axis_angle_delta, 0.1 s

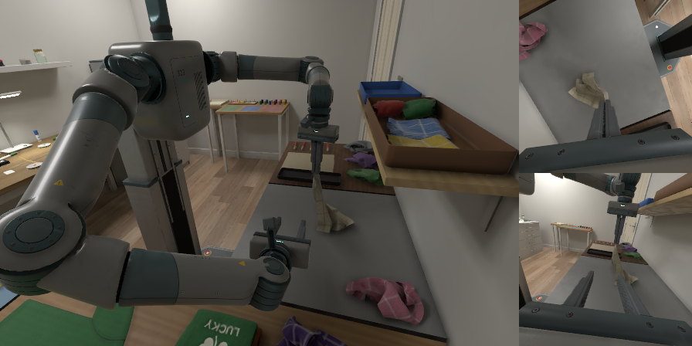R 501 -234 935, 0 97 -26, 100 0 0, 56. L 545 52 964, 0 0 -100, -96 27 0, 2. Camera 591 -769 1377, -27 85 -46, 96 28 -5

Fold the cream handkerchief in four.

right position: 0.0 0.0 0.0; rotation: -0.95 -0.01 0.31 0.2
left position: -1.3 -0.7 3.9; rotation: 0.01 0.01 1.00 4.0; gripper: 0.0
